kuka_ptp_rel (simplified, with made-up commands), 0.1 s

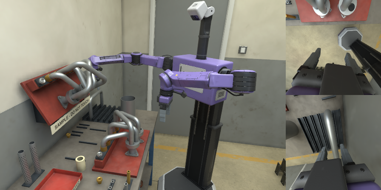R joints 100 75 76 62 -52 -106 -22, 489 -628 1028, 0 0 -100, 66 -75 0, 44. L joints 109 35 75 117 -49 -96 48, 404 71 1051, 0 0 -100, -87 -50 0, 81. Torso joints 822. Base. Camera 1061 717 1523, -57 -74 -36, -79 61 2

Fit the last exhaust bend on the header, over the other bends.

R: PTP_REL {A1 -1.01, A2 -0.17, A3 -0.58, A4 -0.18, A5 -0.34, A6 1.98, A7 -0.99}
